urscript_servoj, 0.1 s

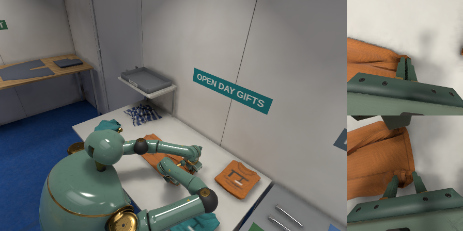R joints 121 27 -106 120 -136 88 71, 527 -68 26, 41 6 -91, 4 -100 -5, 38. L joints 105 -18 -84 36 98 -107 -90, 671 -71 21, 28 13 -95, 5 -99 -12, 4. Torso joints 154. Base. Camera -9 -602 997, 56 61 -56, 76 -65 5
servoj([2.1130, 0.4743, -1.8582, 2.1012, -2.3804, 1.5305, 1.2346]) # right
rq_move(167) # right
servoj([1.8271, -0.3165, -1.4617, 0.6248, 1.7165, -1.8623, -1.5774]) # left
rq_move(247) # left
set_torso([0.154])
set_base([0.000, 0.000, 0.0000])

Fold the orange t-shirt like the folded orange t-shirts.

servoj([2.1095, 0.4748, -1.8601, 2.0996, -2.3835, 1.5278, 1.2346]) # right
servoj([1.8232, -0.3190, -1.4632, 0.6173, 1.7126, -1.8545, -1.5830]) # left
rq_move(252) # left
set_base([0.000, 0.000, 0.0001])
